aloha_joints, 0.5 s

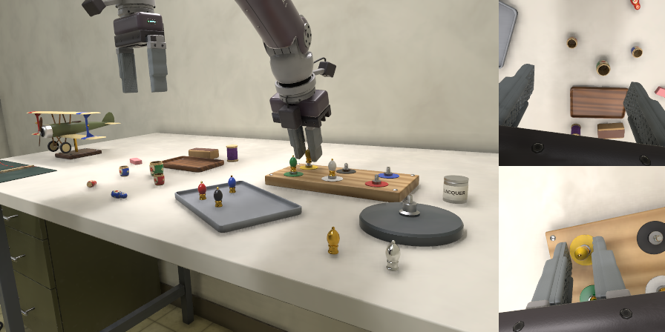R joints -18 79 5 33 -1 38 -168, 697 16 51, 40 12 -91, 13 -99 -8, 24. L joints 6 20 30 81 0 49 -6, 485 235 188, 0 0 -100, 0 100 0, 94. Torso joints 694. Camera 103 -427 188, 68 70 -21, 71 -71 -4
[0.106, 0.342, 0.524, 1.413, 0.000, 0.862, -0.106, 1.00, -0.313, 1.382, 0.086, 0.578, -0.010, 0.666, -2.937, 0.26, 0.694]

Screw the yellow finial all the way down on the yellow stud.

[0.106, 0.342, 0.524, 1.413, 0.000, 0.862, -0.106, 1.00, -0.311, 1.393, 0.077, 0.568, -0.003, 0.676, -2.679, 0.00, 0.694]
